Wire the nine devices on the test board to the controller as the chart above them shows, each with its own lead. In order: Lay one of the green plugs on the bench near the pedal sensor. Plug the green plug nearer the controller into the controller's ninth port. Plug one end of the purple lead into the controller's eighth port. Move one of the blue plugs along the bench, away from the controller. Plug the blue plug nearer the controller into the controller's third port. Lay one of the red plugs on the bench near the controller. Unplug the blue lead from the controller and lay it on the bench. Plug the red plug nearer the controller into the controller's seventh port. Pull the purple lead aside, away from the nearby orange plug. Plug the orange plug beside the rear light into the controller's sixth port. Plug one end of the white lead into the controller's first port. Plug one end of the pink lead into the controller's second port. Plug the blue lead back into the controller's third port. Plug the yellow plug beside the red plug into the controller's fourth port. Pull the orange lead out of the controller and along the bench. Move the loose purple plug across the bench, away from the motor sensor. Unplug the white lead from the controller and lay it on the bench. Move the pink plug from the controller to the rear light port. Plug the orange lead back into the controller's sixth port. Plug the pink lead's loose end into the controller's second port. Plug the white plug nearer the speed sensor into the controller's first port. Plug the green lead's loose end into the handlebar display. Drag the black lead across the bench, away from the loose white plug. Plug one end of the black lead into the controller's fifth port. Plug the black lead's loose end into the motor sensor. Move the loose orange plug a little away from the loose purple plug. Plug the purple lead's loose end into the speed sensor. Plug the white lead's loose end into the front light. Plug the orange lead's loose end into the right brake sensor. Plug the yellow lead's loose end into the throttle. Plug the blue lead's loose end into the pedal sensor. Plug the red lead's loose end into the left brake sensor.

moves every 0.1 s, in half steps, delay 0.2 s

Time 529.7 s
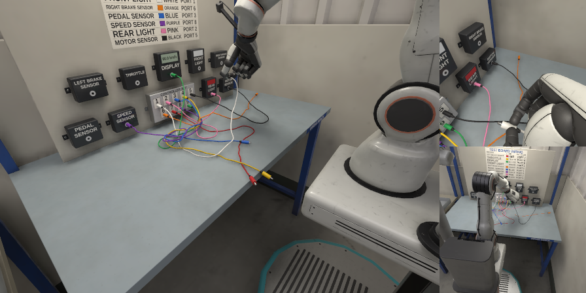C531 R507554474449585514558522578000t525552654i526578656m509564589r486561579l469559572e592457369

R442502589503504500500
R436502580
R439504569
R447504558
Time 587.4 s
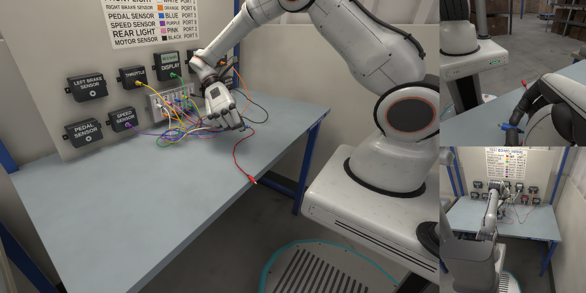C531 R521591430551586498497500400000t524551655i527577657m510565588r485561578l468560571e551488404

B500531500
B500544501
Rt502510495i501490494 B500553501
B500556501
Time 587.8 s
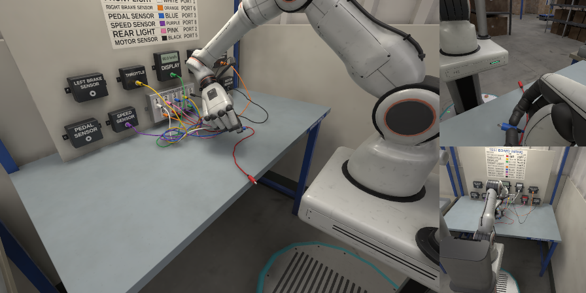C531 R515591423551586498497499400000t524551655i527577657m510565589r485561579l468560572e543488395

B500554501
Rt502509496i502491495 B500547500
B500536500
B499521501
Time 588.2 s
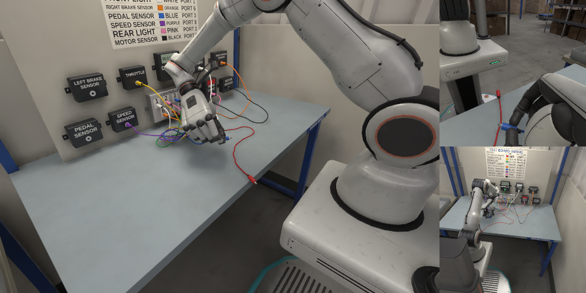C531 R501591407551586499498500400000t524551655i526577657m510565589r485561579l468560572e531488381

hold
hold
hold
hold
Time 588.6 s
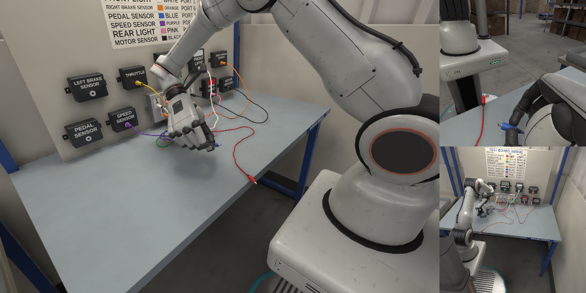C531 R494591398551586499498500400000t524551655i526577657m510565589r485561579l468560572e525488372

hold
Rt502510495
Ri502490495
Rt502511495
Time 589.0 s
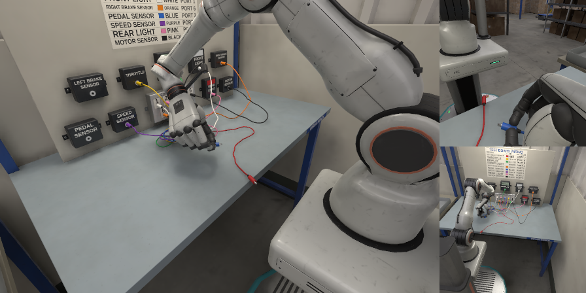C531 R495591399551586499498500400000t524551655i526577657m510565589r485561579l468560572e525488373

hold
hold
R487486488504496501500
R471474478513496500500
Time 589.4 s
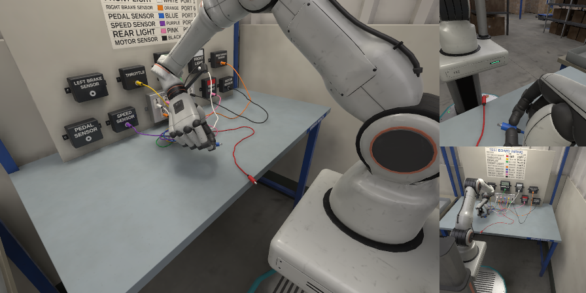C531 R495591399551586499498500400000t525551655i527577657m510565589r485561579l468560572e525488373

R464472475530504487500t502513494i501488493r500500501
R464478481544514475500t502511495i501490494r500501500
R466484485550522473500t502512494i502489494r500500499
R473490490552526477500t502514493i502487493r500500499
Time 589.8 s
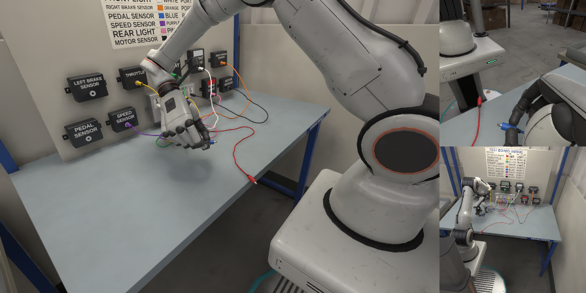C531 R490587396555583508498511401000t525551655i526577657m510565589r485561579l468560572e523485368

R478492493552528481500t503516492i503486491
R479494494551532486500t503518491i504484490
R481494496551534488500t503520490i504482489
R482494497552534491500t503520489i504481488
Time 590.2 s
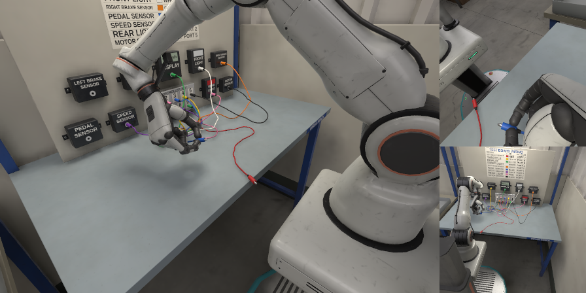C531 R484583394573563524486550414000t524551655i526577657m510565589r486562579l468560572e519486361

R484494498549534494500
R484494498550536497500
R484494498550538500500
R486494499549538504500
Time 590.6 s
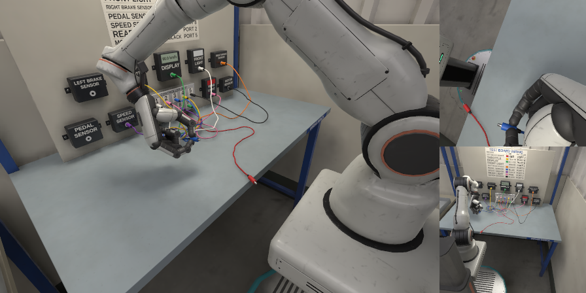C531 R479582393586545523471582450000t524551655i527577657m510565589r486562579l468560572e516486356

R486494499550538507500
R486494499548538509500
R486494499547538510500
R486494499548540513500
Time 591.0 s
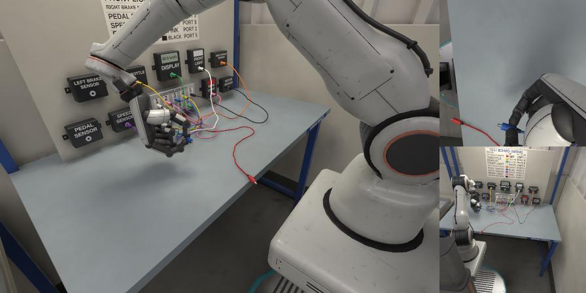C531 R476580392591540513461592489000t524551655i527577657m510565589r486562579l468560572e517484354

R487494500545540516500
R487492500544540518500
R486494499544538521500
R486494499545538524500
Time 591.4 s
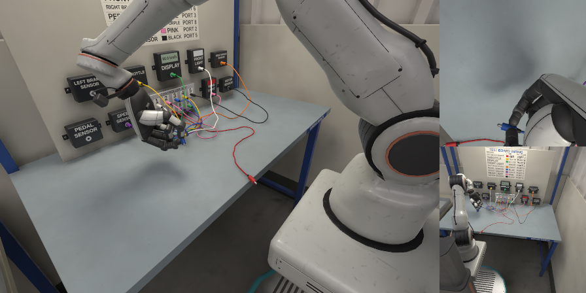C531 R472580392589546499457584534000t524551655i527577657m510565589r486562579l468560572e519481350

R487494498541538526500
R487494498541540528500
R486494499540540530500
R484494498539538532500
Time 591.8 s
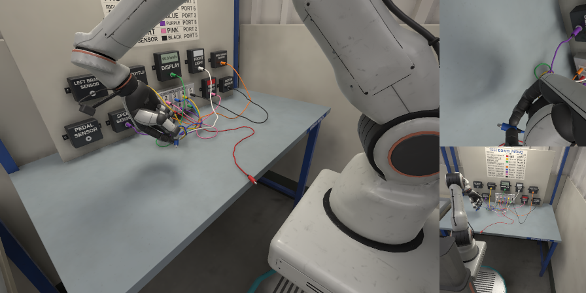C531 R468580391578562490462560570000t524551655i527577657m510565589r486562579l468560572e523476346

R485496496536536535500
R485496496535536536500
R484496498534536538500
R484498498532536541500
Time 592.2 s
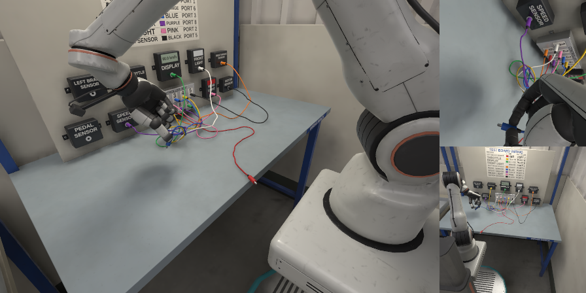C531 R463580391557581491476527593000t524551655i527577657m510565589r486562579l468560572e528471341

R482498497528534543500
R482498497525534544500
R480500497524532545500
R477500498522532547500
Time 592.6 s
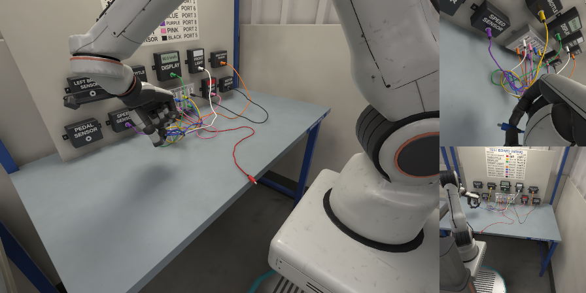C531 R457581391528596500499500600000t524551655i527577657m510565589r486562579l468560572e533467337

R476502499517532548500
R473504500514532548500
R467504500512532551500
R458506499510530550500
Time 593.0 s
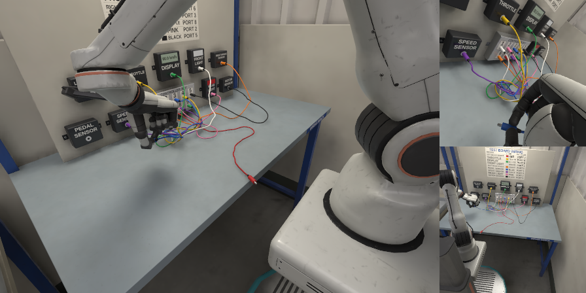C531 R450581391495599513526489596000t524551655i527577657m510565589r486562579l468560572e535466334

R445508504508524543500
R432510507505516534500
R441510506502508521500
R458506503500502510500
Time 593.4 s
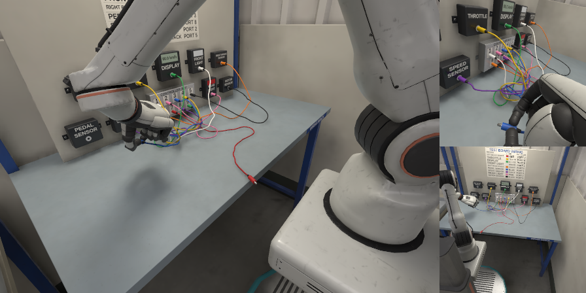C531 R438583392464590525550495587000t524551655i527577657m510565589r486562579l468560572e531468333

R479500502
Rt504519490i503483489
Rt504517492i503485491
Rt503512494i502489494m500500499r500501499l500500499
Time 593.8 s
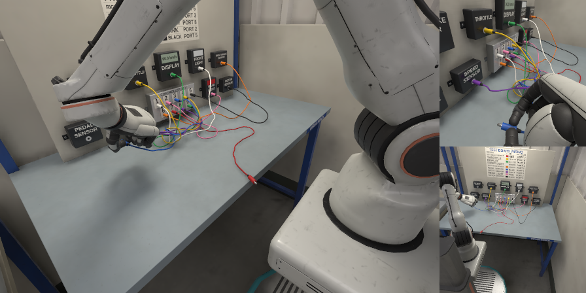C531 R428584393457586527553500585000t524551655i527577657m510565589r486562579l468560572e525472334

R502498501t502509495i498491494
Rt502510495i494490494l501500500
Ri499491494r500499500
Rt503510495i501492495m500500501
